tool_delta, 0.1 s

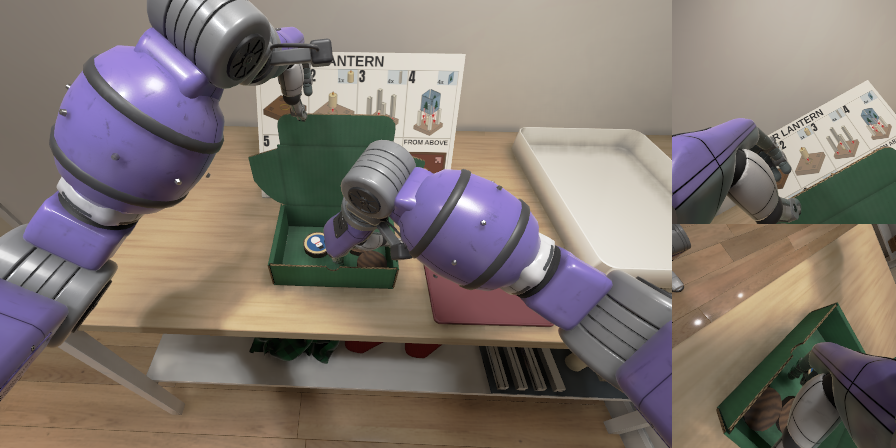R 56 457 344, 48 81 34, -86 50 4, 71, tips 15 -11 123, 15 105 124, 6 44 75, -10 40 66. L -50 228 448, 15 93 33, -4 34 -94, 30, tips 15 -24 124, 21 -70 125, 4 -69 125, -12 -70 122. Base. Head 3 48. Camera 512, 0 74 67, 100 0 0

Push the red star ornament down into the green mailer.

R498509495495502501501t500500500i500501500m500500501r500500499 L500500500t500500500 B500500500
